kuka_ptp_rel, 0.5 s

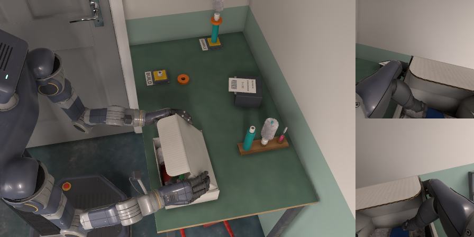R joints 10 14 4 117 41 -57 20, 546 -154 156, 53 70 -47, 84 -35 42, 86, tips 15 -4 125, 21 97 126, 4 97 125, -13 98 121, -28 98 106. L joints 5 15 -39 119 -29 -57 82, 528 19 154, 67 -56 -48, -74 -53 -41, 87, tips 15 4 125, 21 -98 125, 4 -98 125, -13 -98 122, -27 -96 107. Torso joints 462. Base. Camera 450 -630 1163, 6 57 -82, 99 -11 0

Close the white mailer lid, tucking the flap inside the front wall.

R: PTP_REL {A1 10.25, A2 10.87, A3 0.60, A4 -11.83, A5 20.59, A6 -20.44, A7 -33.38}
R: GRIP(85.4)
L: PTP_REL {A1 21.12, A2 1.80, A3 -3.63, A4 2.33, A5 43.31, A6 1.41, A7 -49.97}
L: GRIP(85.2)
L: SET_index({index_x -0.1, index_y 1.6, index_z -0.2})
